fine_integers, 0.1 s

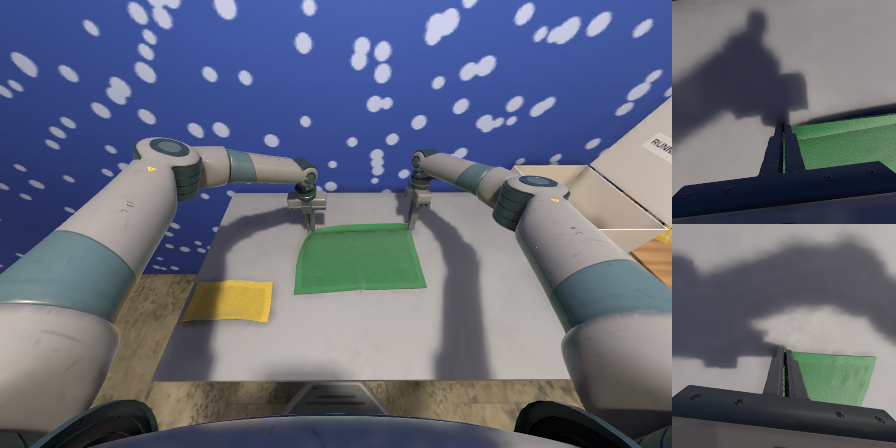R 708 -292 25, -25 0 -97, -97 -1 25, 4. L 699 98 23, 0 0 -100, 1 -100 0, 4. Base. Head 0 49. Camera 136 -1 691, 66 0 -75, 0 -100 0
70803,-29211,2484,20994,-20723,-2718,372,69930,9806,2253,31388,203,-65,416,0,0,0,16,8500

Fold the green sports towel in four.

71195,-29196,2171,20937,-20670,-2722,541,70273,9832,1971,31384,145,-39,0,11,-14,1,19,8489
